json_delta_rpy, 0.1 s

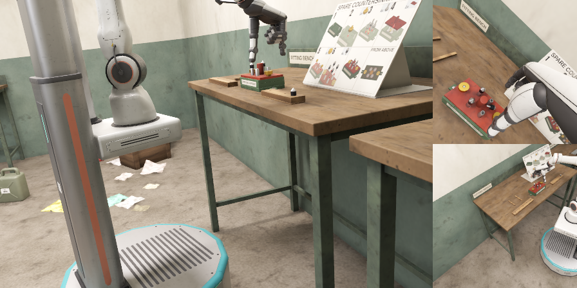R 517 -206 985, 5 0 -100, 100 -7 5, 79, tips 22 -5 178, 21 130 178, 9 62 105, -14 57 94, -30 55 84. Base. Camera -375 -1227 1058, 50 82 -28, 83 -55 -11

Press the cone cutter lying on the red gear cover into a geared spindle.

{"arm": {"position": {"x": 0.1, "y": -0.2, "z": -1.2}, "grip": 0.52, "index": {"index_x": 0.0, "index_y": -5.4, "index_z": -0.3}}}
